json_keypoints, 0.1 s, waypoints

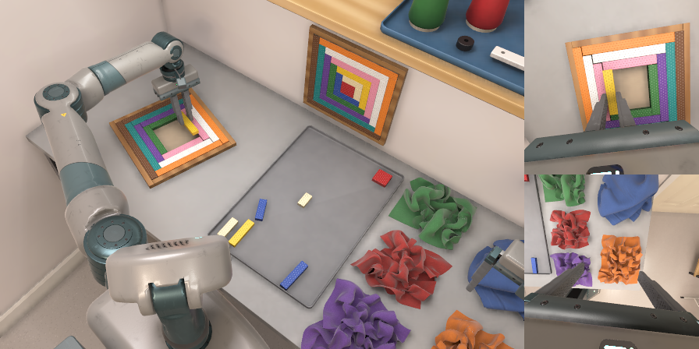R 520 -333 282, 0 0 -100, 0 -100 0, 128. L 533 654 50, -2 -11 -99, -98 21 0, 21. Camera -31 -240 1172, 42 41 -81, 70 -72 -1
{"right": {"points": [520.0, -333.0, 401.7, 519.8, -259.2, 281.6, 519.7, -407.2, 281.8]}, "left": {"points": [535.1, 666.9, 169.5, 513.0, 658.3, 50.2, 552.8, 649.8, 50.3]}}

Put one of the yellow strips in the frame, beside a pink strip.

{"right": {"points": [520.1, -333.4, 401.4, 519.9, -259.6, 281.2, 519.9, -407.6, 281.6]}, "left": {"points": [535.6, 668.0, 156.2, 523.6, 657.2, 36.9, 543.2, 653.0, 37.0]}}
